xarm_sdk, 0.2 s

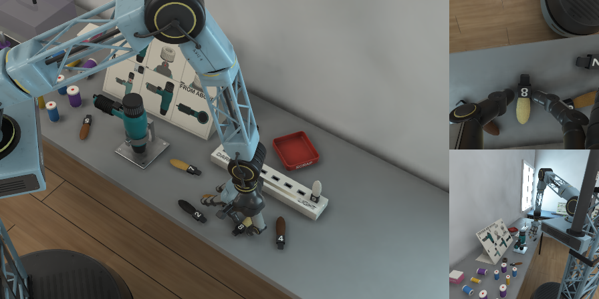R 646 -122 26, -1 1 -100, -49 87 1, 28, tips 0 -28 175, 30 122 159, 0 23 177, -30 123 158. Base. Camera 342 -1031 1456, 17 63 -76, 97 -25 1
arm.set_servo_cartesian([646.3, -122.0, 25.6, 179.3, -0.1, -150.6])
arm.set_gripper_position(159)
arm.move_thumb(0.0, -28.3, 175.0)
arm.move_index(30.3, 122.3, 159.2)
arm.move_middle(0.0, 23.4, 177.2)
arm.move_ring(-30.3, 123.3, 158.1)
base.move(0.0, 0.0, 0.0)

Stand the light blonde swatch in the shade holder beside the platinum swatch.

arm.set_servo_cartesian([646.0, -122.3, 22.5, 179.4, 0.0, -150.6])
arm.set_gripper_position(147)
arm.move_thumb(0.0, -26.3, 175.0)
arm.move_index(30.3, 122.5, 158.5)
arm.move_middle(0.0, 20.5, 176.7)
arm.move_ring(-30.3, 121.9, 159.0)
base.move(0.2, 0.0, 0.0)
